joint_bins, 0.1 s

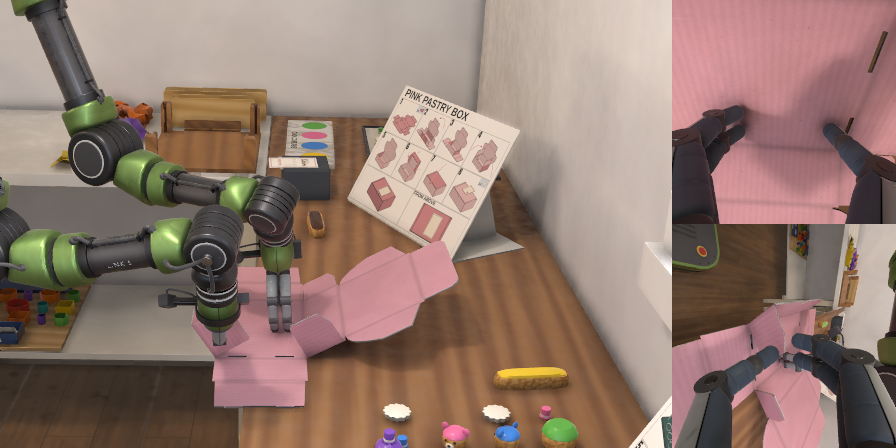R joints 12 -2 106 18 -107 -105, 429 -151 971, -8 84 -54, -11 53 84, 13, tips 0 -14 141, 12 16 144, -12 16 144. L joints -29 18 73 -37 -106 -65, 528 44 879, 8 -1 -100, 0 100 -1, 84, tips 0 51 145, 12 -50 146, -12 -49 147. Torso joints 737. Base. Camera 555 -1640 1690, 4 93 -36, 100 -3 3

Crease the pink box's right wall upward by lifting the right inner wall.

138 124 124 128 136 119 24 128 128 128 128 128 128 128 128 128 128 128 128 128 128 128 174 128 128 128 128 128 128 128 128 128 128 128 128 128
